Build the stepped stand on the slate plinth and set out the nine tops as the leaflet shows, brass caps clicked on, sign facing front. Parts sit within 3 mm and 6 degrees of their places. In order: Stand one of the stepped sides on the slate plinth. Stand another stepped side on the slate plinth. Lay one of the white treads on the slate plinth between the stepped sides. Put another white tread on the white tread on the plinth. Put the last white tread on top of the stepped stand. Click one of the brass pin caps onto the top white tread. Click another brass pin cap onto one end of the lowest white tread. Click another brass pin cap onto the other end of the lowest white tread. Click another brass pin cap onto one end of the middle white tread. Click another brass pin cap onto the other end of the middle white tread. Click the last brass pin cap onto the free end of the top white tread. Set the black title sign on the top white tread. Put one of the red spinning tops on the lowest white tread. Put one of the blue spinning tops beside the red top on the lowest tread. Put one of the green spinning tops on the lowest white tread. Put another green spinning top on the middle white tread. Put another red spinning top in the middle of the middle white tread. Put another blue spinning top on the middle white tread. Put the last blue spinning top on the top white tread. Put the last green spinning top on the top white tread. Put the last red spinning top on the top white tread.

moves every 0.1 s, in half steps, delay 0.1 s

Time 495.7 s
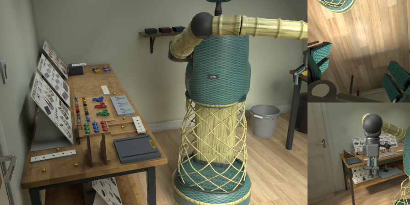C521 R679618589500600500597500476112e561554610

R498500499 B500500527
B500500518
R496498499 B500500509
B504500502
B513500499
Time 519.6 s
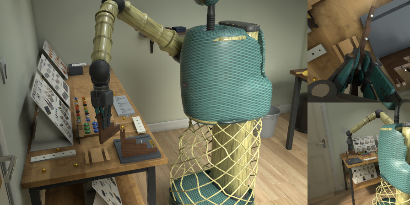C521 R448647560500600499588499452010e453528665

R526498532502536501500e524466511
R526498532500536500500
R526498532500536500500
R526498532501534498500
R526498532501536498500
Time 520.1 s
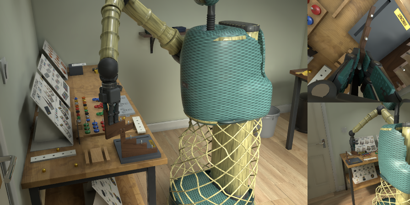C521 R455647569500600499566500425010e460519668

R526498532500536500500
R528498533502536501500e533468507
R526500532502534501500e529472506
R521504529501532498500e529476502
R516522523501524498500e521486491
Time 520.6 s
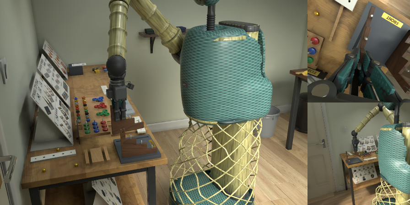C521 R462647578500600500537500407010e469510669

R512538516500516500500e510502480
R507540506500508500500
R503532503
R502518501
hold
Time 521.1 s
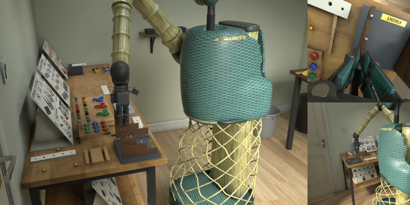C521 R465655581500600500527500404010e470511665

hold
hold
hold
R500506500
R500514500500502500500
R500518500
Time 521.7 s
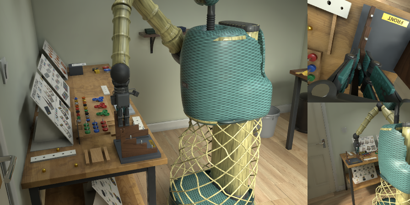C521 R465657581500600500527500404010e470512664

R500516500
R500514500
R500512500
R500508500
hold
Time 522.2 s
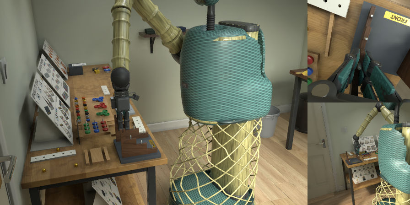C521 R464661581500600500527500404010e470513661

hold
R500502500500500500516
hold
hold
hold
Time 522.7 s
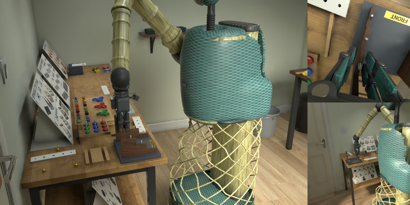C521 R464661581500600500527500404026e470514661

R500492500
R500480500
R500456500e500486529
R500428500e502476544
R494412498
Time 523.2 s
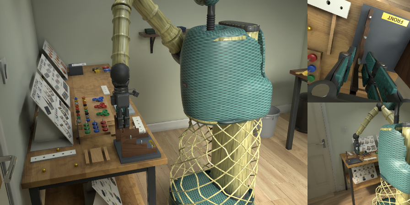C521 R464652581500600500527500404026e471510667

R485408494
R464426486501500498534
R441458480501498498500e475514516
R421494472e460534495
R412524467502498501500e453548476
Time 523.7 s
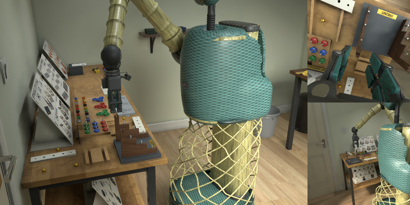C521 R452636576501600500528499404060e467510674

R408540466e453556468
R408546466499498502500e453558466
R410546467e455560469
R408546466499498502500e457564467
R408546466e462568466
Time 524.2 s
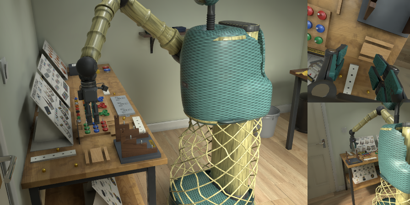C521 R427648567501600500529500404060e454527665

R410546467499498502500e464568467
R410546467e464572467
R410546467499498504500e466574466
R410546467
R408546466499498502500
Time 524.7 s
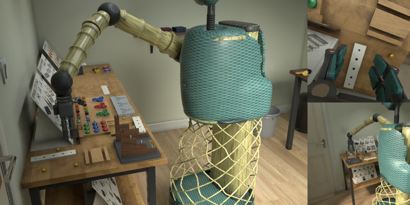C521 R402660558501600501531500405060e444547656

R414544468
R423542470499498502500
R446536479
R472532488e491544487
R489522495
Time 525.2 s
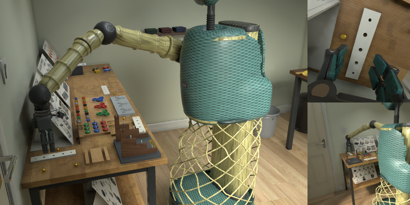C521 R385670552501600501532500405060e440567648

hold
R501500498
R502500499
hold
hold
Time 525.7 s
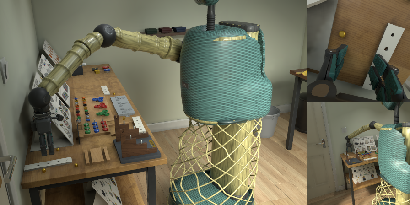C521 R384672551500600501532500405060e440568647

R504496493
R511494484
R524492467
R534492453
R534494451
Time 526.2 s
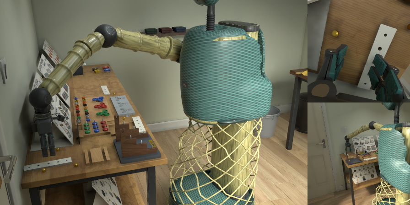C521 R389670545500600501532500405060e443568642

R528498458498500499500
R518508474
R507514490
R503512497
R503504497
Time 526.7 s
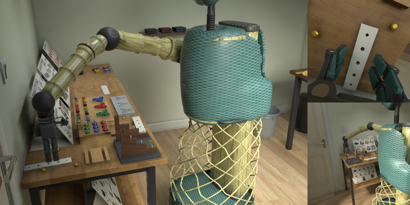C521 R393672539501600500532500405060e445570638

hold
hold
R498498501
hold
R499498502
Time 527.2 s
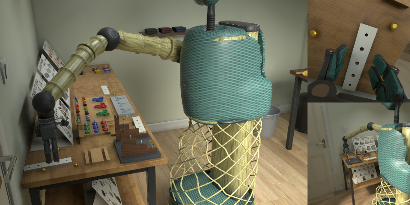C521 R393672538501600500532500405060e445570638

R499498502
R498498501
hold
hold
hold
R501514496
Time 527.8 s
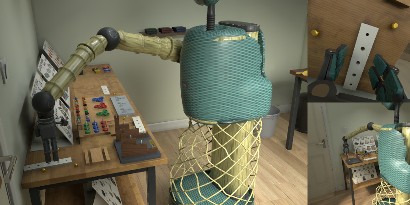C521 R393672539501600500532500405060e445570638

R502528494
R503536497e493526496
R500532500
R500520500
hold
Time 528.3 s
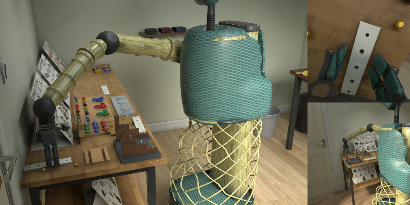C521 R393679538501600500532500405060e444576637

R502500501
R501500502500500500460
R500500500500500500460
R501498498500500500460
R501500498500500500460
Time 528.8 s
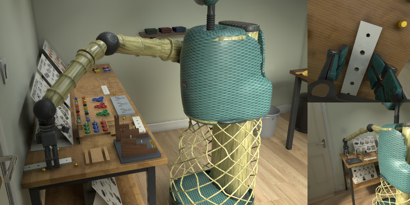C521 R393679538501600500532500405039e444576637

R500502500500500500490
R499500502500500500490
R500498500498500499490
R500488500
R504472501500498500500
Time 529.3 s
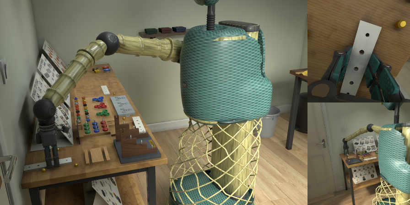C521 R393679538501600499532499405040e444575637

R520452503500492500500
R538440504500486500500
R562442509502476501500
R584452511502468501500e511430528
R594458512501466498500
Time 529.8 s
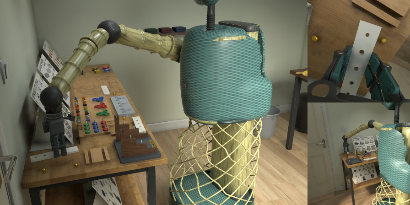C521 R406665540500600499548500413040e447559642

R594458514501464498500
R594458514501462498500
R595458516502464499500e516446525
R593458518502464499500e513450528
R592460521501464498500e515452529
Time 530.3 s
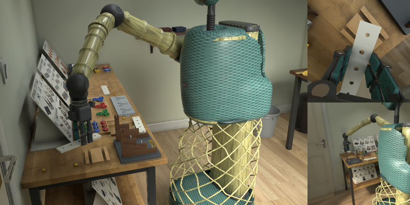C521 R432654544500600500575500434040e451542650

R591460525501464498500e515454529
R590458527501464498500e514456531
R587458530502464499500e513456535
R586460534502462499500e511460534
R585458538501462498500e510462538
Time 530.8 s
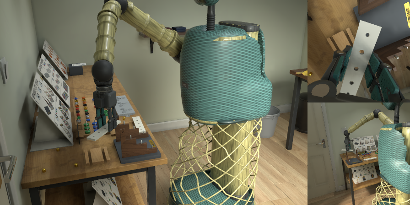C521 R456643552500600500593500464040e456529659

R584458542501464498500e509464542
R581458545501464498500e509466542
R580458549502464501500e509468544
R580460549502464501500
R579464551501464498500
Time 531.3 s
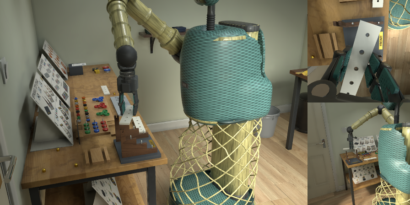C521 R478631565499600500600501497040e459518671

R577478551501464498500e501482534
R574500548502466499500e498492522
R560534538502474499500e496504501
R546566527501480498500e491516481
R525588515501488498500e489526464
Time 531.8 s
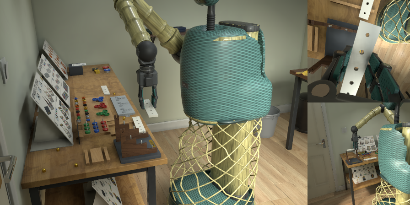C521 R496636577499600500597501525040e460516674

R510600507e490534454
R504598501500498500500e491534452
R500586500e494530453
R500560500
R500538500
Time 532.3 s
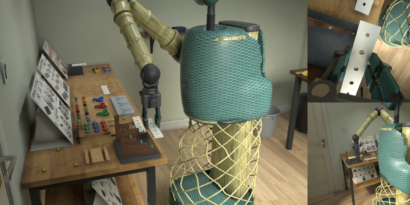C521 R497660578500600501596500527040e458525661

R500516500
hold
hold
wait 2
R502500499
hold
